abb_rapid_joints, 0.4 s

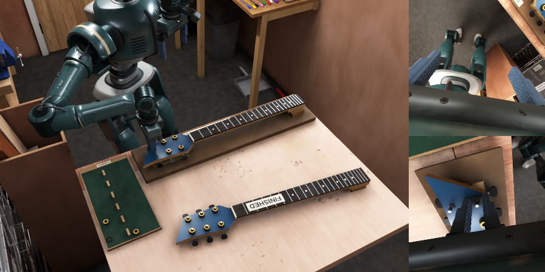R joints 65 72 -61 122 -94 98 -12, 371 -312 1028, 1 0 -100, -86 51 -1, 18. L joints 117 5 -75 99 -60 101 -79, 284 -52 1245, 0 0 -100, 0 -100 0, 110. Torso joints 461. Base. Camera 1033 -986 2036, -38 58 -72, 83 56 0
T_ROB_R: MoveAbsJ [64.7,72.1,-61.3,122.2,-94.3,97.6,-11.5], vmax, fine, tool0;
T_ROB_R: g_MoveTo 18.2;
T_ROB_L: MoveAbsJ [117.3,5.3,-74.5,99.4,-59.6,101.5,-78.8], vmax, fine, tool0;
T_ROB_L: g_MoveTo 110.0;
Set_torso [460.9];
Set_base [0.0,0.0,0.0];

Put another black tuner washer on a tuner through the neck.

T_ROB_R: g_MoveTo 27.7;
Set_base [0.2,0.1,0.0];
